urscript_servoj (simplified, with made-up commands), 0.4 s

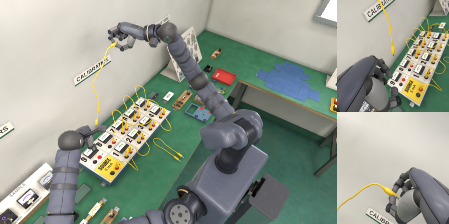R joints 101 14 -37 76 54 -75 29, 634 -17 677, 49 43 -75, 72 29 63, 0, tips 19 36 105, 19 56 107, 6 45 62, -10 43 56, -22 42 51. L joints 99 64 -76 107 101 -70 26, 513 214 368, -13 -25 -96, -91 42 1, 11, tips 17 -29 106, 17 -66 107, 6 -44 74, -10 -40 66, -21 -39 60. Torso joints 718. Base. Camera -19 473 1178, 40 -55 -73, -75 -66 9
right: servoj([1.7705, 0.2501, -0.6514, 1.3255, 0.9425, -1.3044, 0.5079])
right: rq_move(255)
right: set_thumb([0.019, 0.036, 0.105])
right: set_index([0.019, 0.056, 0.107])
right: set_middle([0.006, 0.045, 0.062])
right: set_ring([-0.010, 0.043, 0.056])
right: set_little([-0.022, 0.042, 0.051])
left: servoj([1.7200, 1.1150, -1.3329, 1.8657, 1.7560, -1.2173, 0.4491])
left: rq_move(225)
left: set_thumb([0.017, -0.029, 0.106])
left: set_index([0.017, -0.066, 0.107])
left: set_middle([0.006, -0.044, 0.074])
left: set_ring([-0.010, -0.040, 0.066])
left: set_little([-0.021, -0.039, 0.060])
set_torso([0.718])
set_base([0.000, 0.000, 0.0000])

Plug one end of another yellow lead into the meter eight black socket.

right: servoj([1.7721, 0.2492, -0.6505, 1.3221, 0.9439, -1.3044, 0.5060])
right: set_thumb([0.021, 0.054, 0.096])
right: set_index([0.023, 0.037, 0.093])
right: set_middle([0.007, 0.045, 0.062])
right: set_little([-0.021, 0.041, 0.051])
left: servoj([1.6695, 0.8632, -1.3474, 1.5337, 1.8641, -1.1685, 0.2913])
left: rq_move(224)
left: set_thumb([0.017, -0.028, 0.106])
left: set_index([0.018, -0.067, 0.107])
set_base([0.000, 0.000, 0.0001])
